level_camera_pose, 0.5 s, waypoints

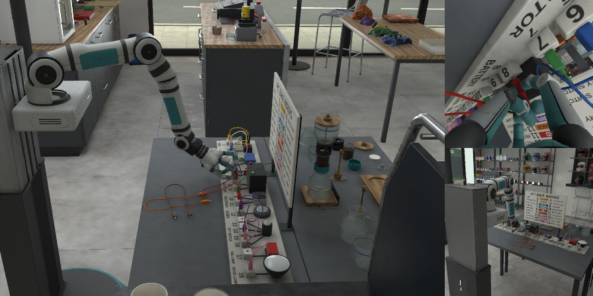R 69 963 1731, 82 55 -16, 53 -84 -12, 38, tips 0 28 100, 12 1 142, 16 21 108, -16 21 108, -11 1 140. Base. Camera 1022, 1 44 90, 100 -2 0
R517741683582555484553416488038t500500500i500500500m500500500r500500500l500500500 B500500500

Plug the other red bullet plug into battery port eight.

R517743682584555503555416501038t500500501i488498494r500500501l511498494
